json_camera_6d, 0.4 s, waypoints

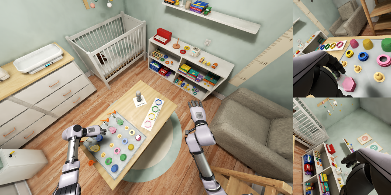R 315 92 677, 29 -3 96, -19 -98 3, 96, tips 15 -12 123, 26 105 124, 5 106 125, -16 106 122, -40 102 103. L -381 305 803, 0 48 88, -94 29 -16, 51, tips 15 -14 124, 23 -80 125, 5 -80 125, -11 -40 66, -27 -38 60. Base. Camera 1800, 0 -49 -87
{"right": {"position": [0.315, 0.092, 0.677], "rotation": [-0.937, 0.189, 0.295, -0.189, -0.982, 0.029], "gripper": 0.096, "thumb": [0.015, -0.012, 0.123], "index": [0.026, 0.105, 0.124], "middle": [0.005, 0.106, 0.125], "ring": [-0.016, 0.106, 0.122], "little": [-0.040, 0.102, 0.103]}, "left": {"position": [-0.381, 0.305, 0.803], "rotation": [0.334, 0.827, -0.453, -0.943, 0.292, -0.162], "gripper": 0.051, "thumb": [0.015, -0.014, 0.124], "index": [0.023, -0.080, 0.125], "middle": [0.005, -0.080, 0.125], "ring": [-0.011, -0.040, 0.066], "little": [-0.027, -0.038, 0.060]}, "base": [0.000, 0.000, 0.000]}

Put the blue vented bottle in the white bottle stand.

{"right": {"position": [0.316, 0.092, 0.677], "rotation": [-0.937, 0.189, 0.295, -0.188, -0.982, 0.031], "gripper": 0.096, "thumb": [0.015, -0.012, 0.123], "index": [0.026, 0.105, 0.124], "middle": [0.005, 0.106, 0.125], "ring": [-0.016, 0.106, 0.122], "little": [-0.040, 0.102, 0.103]}, "left": {"position": [-0.440, 0.317, 0.805], "rotation": [0.334, 0.822, -0.461, -0.943, 0.290, -0.164], "gripper": 0.052, "thumb": [0.015, -0.013, 0.124], "index": [0.023, -0.080, 0.125], "middle": [0.005, -0.081, 0.125], "ring": [-0.011, -0.039, 0.066], "little": [-0.027, -0.038, 0.060]}, "base": [0.000, 0.000, 0.000]}
